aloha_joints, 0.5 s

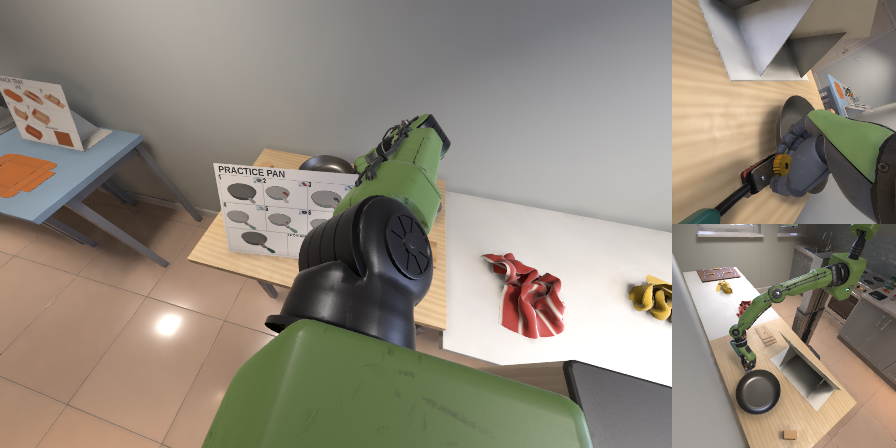R joints -52 73 34 58 33, 142 -737 68, 14 -36 -92, 84 53 -8, 30, tips 15 24 125, 24 70 125, 6 67 126, -10 41 66. Torso joints 816. Base. Head -74 56. Camera 69 -69 700, 15 -54 -83, -96 -27 0
[-0.909, 1.271, 0.598, 1.008, 0.573, 0.31, 0.015, 0.024, 0.125, 0.024, 0.070, 0.125, 0.006, 0.067, 0.126, -0.010, 0.041, 0.066, 0.816, 0.000, 0.000, 0.000, -1.300, 0.970]

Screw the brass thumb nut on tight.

[-0.989, 1.334, 0.666, 0.818, 1.315, 0.11, 0.015, 0.032, 0.123, 0.024, 0.068, 0.125, 0.006, 0.062, 0.124, -0.010, 0.041, 0.063, 0.816, 0.000, 0.000, 0.000, -1.299, 0.970]
